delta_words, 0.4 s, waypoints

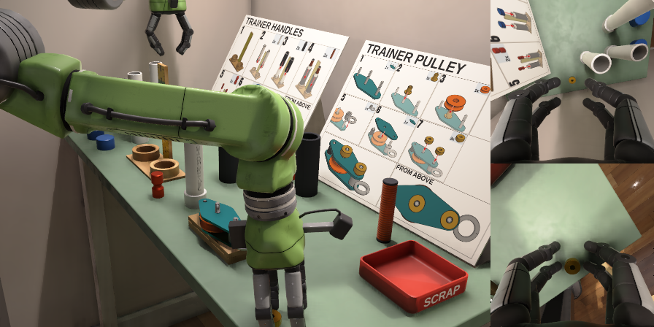R 52 435 542, 14 99 -2, -11 0 -99, 35, tips 19 -25 147, 18 26 147, -18 26 146, -18 -25 147. L -195 262 1387, 1 100 -4, -95 0 -31, 36, tips 18 26 147, 18 -26 147, -18 -26 147, -18 26 147. Base. Camera 455, 0 39 92, 100 0 0

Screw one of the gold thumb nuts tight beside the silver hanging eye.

R right 0 cw 1 close 15t500508499i500491499m500492499r500508499 L right 0 cw 1 open 1t500500500i500500500m500500500r500500500 B500500500
